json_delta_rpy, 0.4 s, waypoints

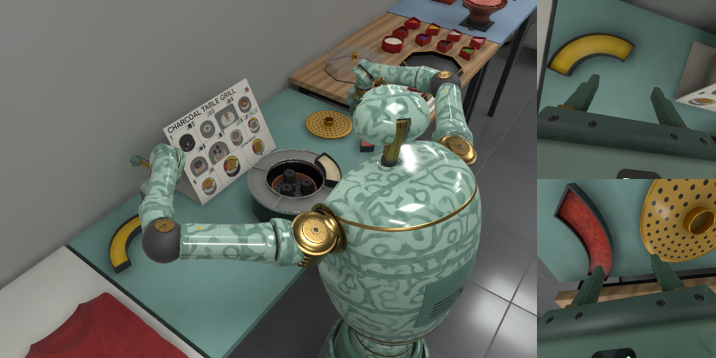R 605 -446 87, 8 -18 -98, 92 40 -1, 72. L 576 412 147, 38 13 -92, 33 -94 0, 81. Base. Camera -426 728 1130, 60 -43 -67, -58 -81 0

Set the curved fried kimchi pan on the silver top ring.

{"right": {"position": {"x": 0.0, "y": -0.7, "z": -0.4}}, "left": {"position": {"x": -0.1, "y": -0.7, "z": 0.3}}, "base": {"forward": -2.9, "left": 53.4, "turn_left": -5.3}}
